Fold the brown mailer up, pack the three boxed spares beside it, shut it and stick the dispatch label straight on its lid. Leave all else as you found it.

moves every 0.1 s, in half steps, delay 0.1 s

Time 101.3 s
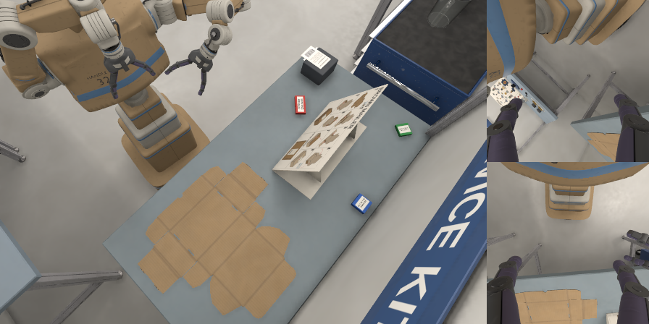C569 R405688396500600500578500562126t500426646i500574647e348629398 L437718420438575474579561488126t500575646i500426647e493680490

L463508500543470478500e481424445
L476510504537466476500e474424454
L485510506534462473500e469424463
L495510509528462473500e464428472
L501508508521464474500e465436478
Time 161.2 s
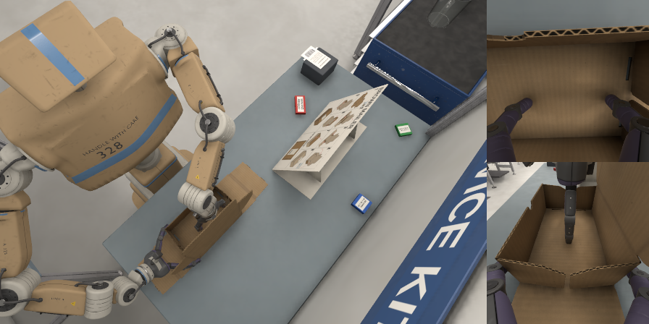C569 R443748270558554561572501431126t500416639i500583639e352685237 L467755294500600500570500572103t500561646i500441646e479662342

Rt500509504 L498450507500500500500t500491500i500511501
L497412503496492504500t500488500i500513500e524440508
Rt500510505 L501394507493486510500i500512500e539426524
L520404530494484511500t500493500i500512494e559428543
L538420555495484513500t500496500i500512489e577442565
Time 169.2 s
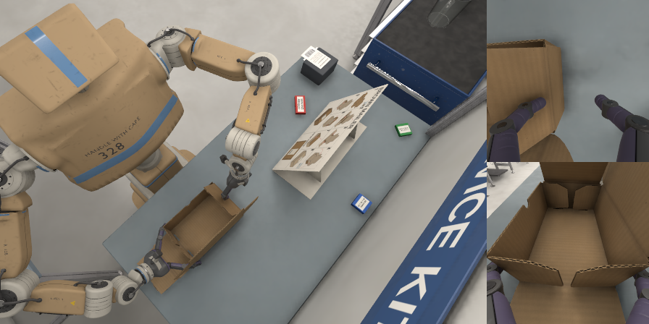C569 R443749270558555560571501430126t500409636i500592635e351685237 L489735314486598487571519568069t500547646i500461645e511649373

Rt500503502i500494503 L485520490506500495500t500491499i500508498
Rt500507504i500488506 L486516491507500493500t500483498i500519493
Rt500511506i500481509 L489514494506500495500t500481497i500522492
Ri500483509 L493514498506500495500t500478495i500526488
Rt500507504i500490505 L496514501507500493500t500483493i500519489
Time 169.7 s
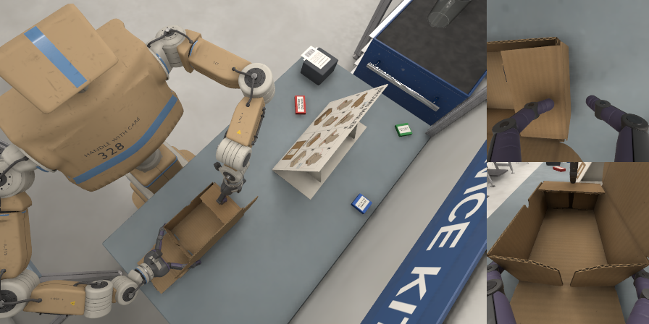C569 R443749270558554560571501430126t500411637i500588637e351685237 L485738311489599490571515569036t500530644i500478639e507650367

Rt500503502i500497502 L494514500506500492500t500513498i500476499
Rt500501501i500500501 L493514498504500493500t500514490i500472498
Rt500500501i500501500 L494514500506500495500t500517489i500464499
Rt500500499 L493514498504500496500t500502490i500475498
Ri500499500 L493512498506500495500t500498496
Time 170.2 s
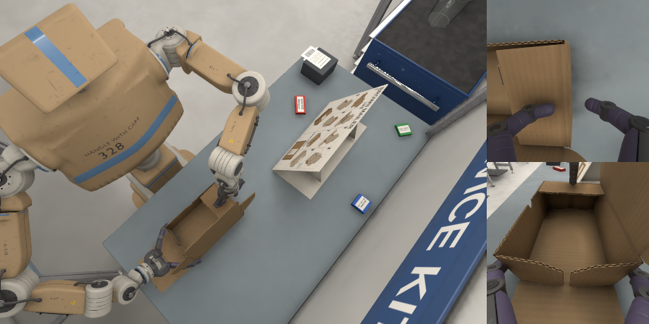C569 R443749270558555560571501430126t500412638i500587638e351685237 L484741309495600495572507569049t500533631i500467628e502652360

Rt500501500i500499500 L494510500506500495500t500497500i500500502
Ri500499500 L494508500504500493500t500497500i500510503
L494506500504500493500t500498500i500512503e480494475
L497506500t500497500i500510502e482492481
L500506503i500507501e490496490
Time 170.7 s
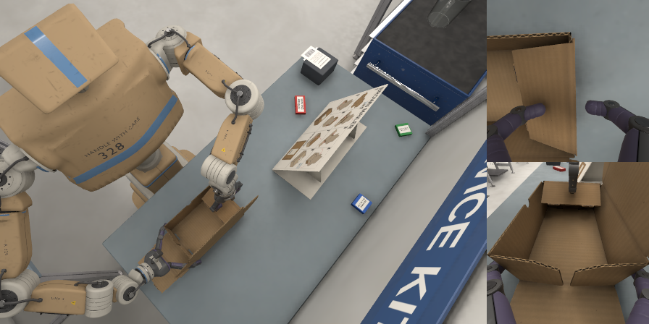C569 R443749270558555560572501430126t500411636i500590636e352684237 L482744308500600500572500569045t500529630i500468629e498651355

Rt500501501 L501512504i500504501e495504494
L501516504t500496499i500503500
L494524500501500499500t500493498i500508498
L490532495503500497500t500496499i500502500
L492538497503500497500
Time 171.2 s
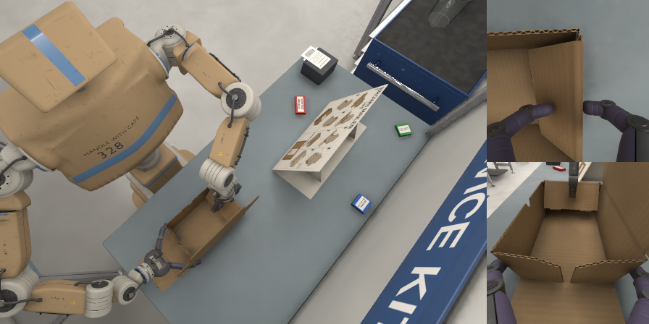C569 R443749270558555560571501430126t500411637i500589636e352684237 L482748307501600501572499569033t500525629i500475628e495654352

L493540498503500497500
L496536501502500496500t500497500i500501501
L496528501502502496500t500496500i500503500
L497518503t500495499i500504499
L500508506497500503500t500492498i500506498
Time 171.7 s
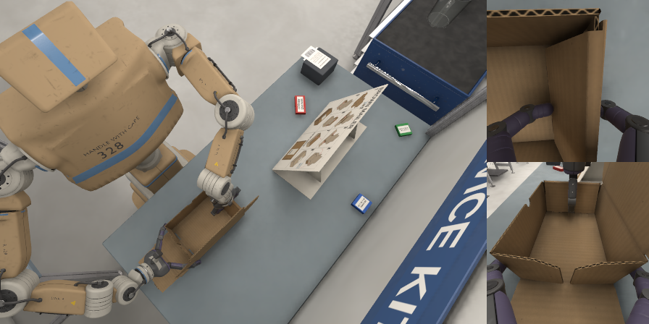C569 R443749270558555560571501430126t500411637i500589636e352684237 L481757307504600504572495569034t500526629i500475629e491659349

L503504506494500505500t500492498i500506498
L504502507493500507500t500492498i500507498
L503498506491500508500i500507498
L501496507491500511500t500494499i500508497
L503496509491500511500t500494499i500510496
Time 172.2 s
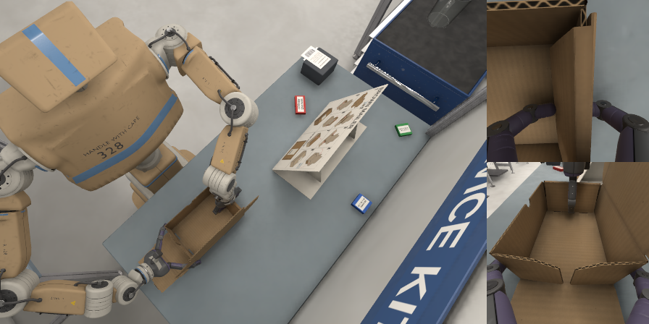C569 R443749270558555560571501430126t500411637i500589636e352684237 L482757308499600498572502569026t500520628i500478629e498660355

L504494507490500510500t500493499i500511496
L504494507490500510500t500492498i500512495
L503492506491500508500t500492497i500513494
L501492504t500491497i500515493
L501492504t500491496i500516492
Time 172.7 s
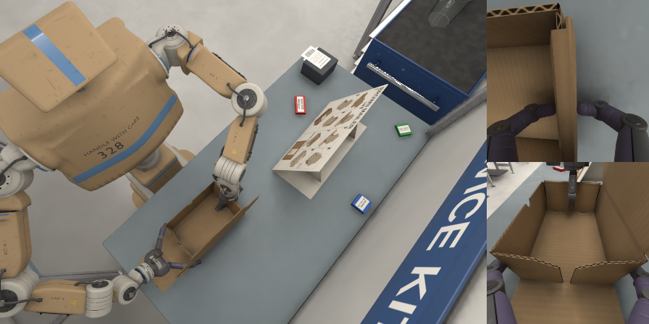C569 R443749270558555560572501430126t500411637i500589636e352684237 L483756309491599491572513569022t500518629i500479629e503660361

Lt500490496i500517491
Lt500490495i500518490
Lt500489495i500519489
Lt500488494i500519489
hold
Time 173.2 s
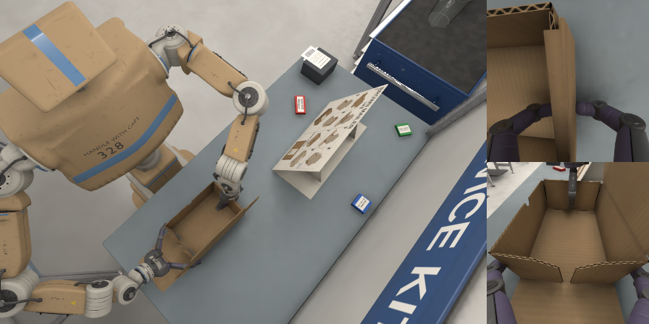C569 R443749270558555560571501430126t500410637i500590636e351684237 L483756309491599490572513569016t500516629i500483629e503660361

Lt500488494i500518489
Lt500489495i500516491
Lt500496499i500504498
Lt500503500i500495502
Lt500505501i500493502
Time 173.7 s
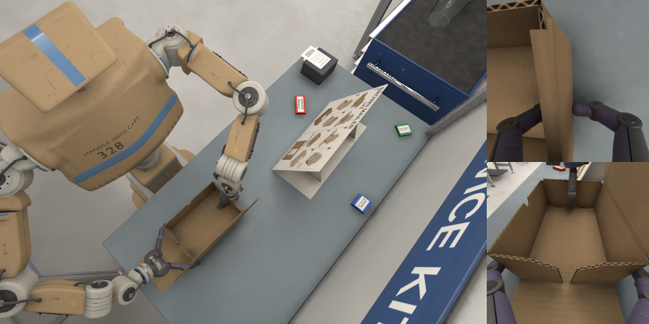C569 R443749270558555560571501430126t500409636i500591635e351684237 L483756309491599491571513569006t500512628i500490627e504660361

Lt500507500i500491501
Li500494501
Lt500503500
Lt500503501i500497502
Lt500503501i500497502
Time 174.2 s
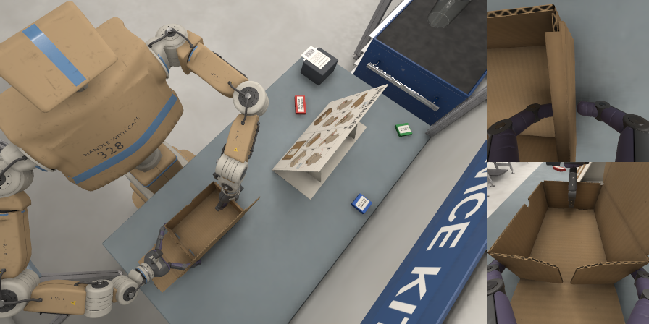C569 R443749270558555560571501430126t500410636i500591635e352684237 L483756309490599490572514569022t500520629i500481628e504660361

hold
Li500498501
hold
Lt500501501
L493484498507500493500
L486464491519500482500
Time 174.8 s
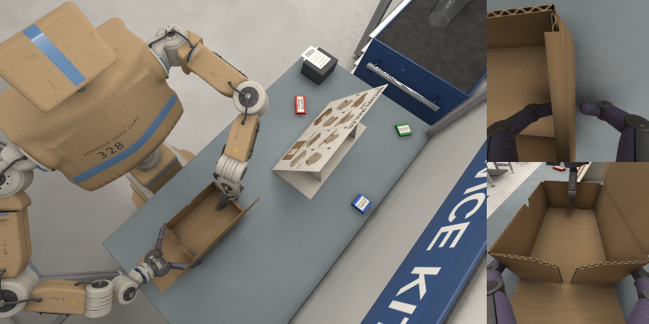C569 R443749270558555560571501430126t500410636i500590635e352684237 L483756309490599490571514569028t500523630i500478630e504660361

L488476490516500482500
L492508497507500490500
L497524503t500499499
L500524503t500498499i500502500
L501516504i500505500
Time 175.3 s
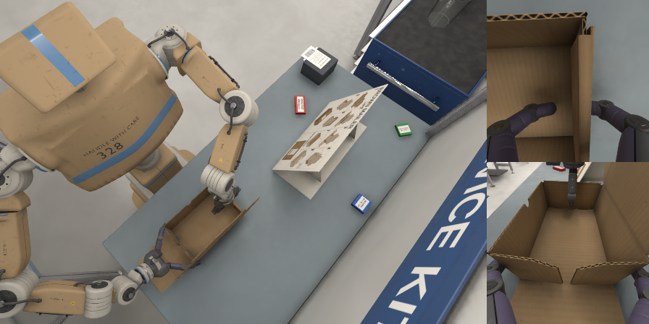C569 R443749270558555560571501430126t500410636i500591635e352684237 L482755307500600500572500569030t500524630i500478630e495659352

L503506506t500499500
L504498507i500505500
L504494507i500505500
L504492507i500505500
L504492507i500505500
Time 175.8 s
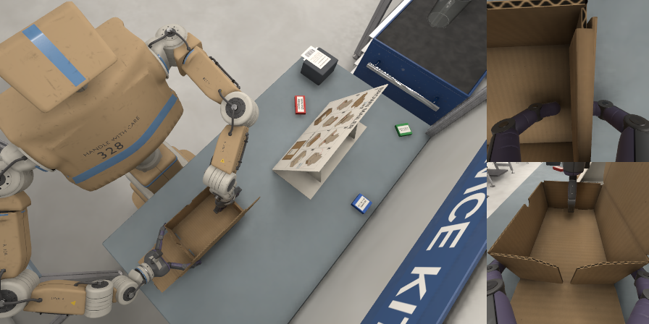C569 R443749270558555560571501430126t500410636i500591635e352684237 L482757308500600500572500569022t500523630i500484630e496659353

L504492507i500505500
Li500505500
L501494504i500505500
Li500505500
Li500505500
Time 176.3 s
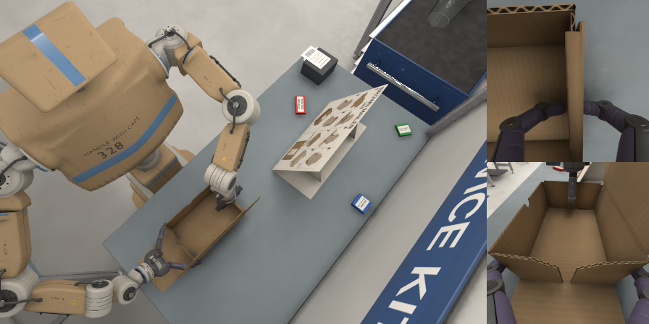C569 R443749270558555560571501430126t500410636i500591635e352684237 L483756309500600500572500569015t500523630i500491631e497659354

Lt500494499i500504498
Lt500487495i500512491
Lt500482491i500520484
L500498506t500482489i500523480
L500498508t500484490i500522481
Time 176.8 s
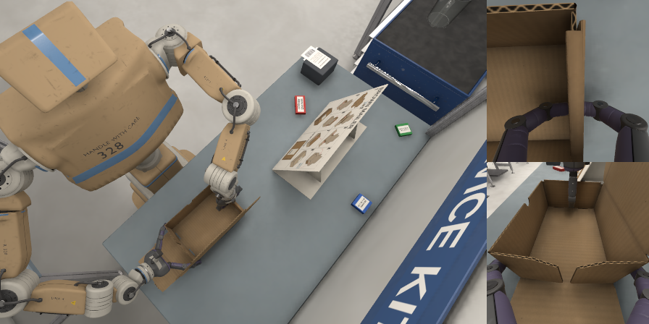C569 R443749270558555560571501430126t500410636i500590636e352684237 L483756309500600500572500569005t500517629i500496629e497659354

Lt500482490i500525481
Li500525480
hold
Lt500483489
hold
L501506507
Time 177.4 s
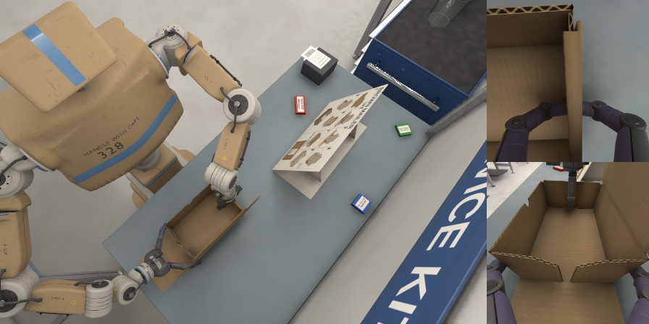C569 R443749270558555560572501430126t500410636i500590636e352684237 L483756309500600500572500569004t500516629i500495630e497659354

L503514509
L505520512
L505526514t500487493i500520486e496512496
Lt500496499i500509497
L504518513t500502502i500501502
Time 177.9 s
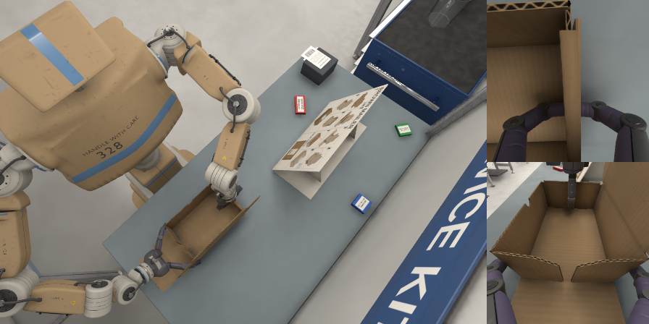C569 R443749270558555560571501430126t500411637i500590636e352684237 L484757310500600499572500569005t500515627i500493628e498659355

L504510510t500505502i500499501
Ri500499501 L500492506t500506501i500496500
L498480504t500512501i500484500
Rt500498499i500501500 L497472503t500508501i500483501
Rt500498498i500502499 L497448503501498499500t500501501i500489501
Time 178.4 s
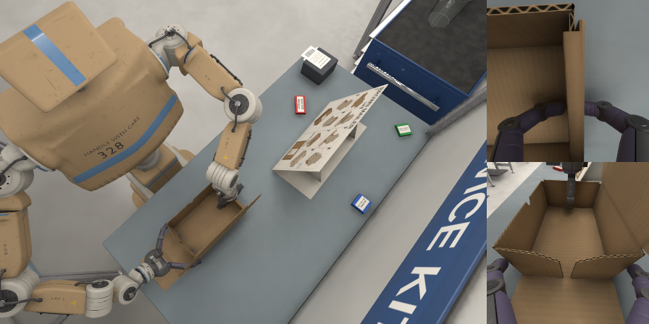C569 R443749270558555560571501430126t500411637i500589637e352684237 L484755311500600500572500569027t500526630i500482630e498657355

Rt500498498 L499422501504498496500t500496501
L497408500506500495500t500496500
L493412498506502495500t500498500i500501500e475430485
L479444484506500495500e457452469
L468484472507500496500e444490454
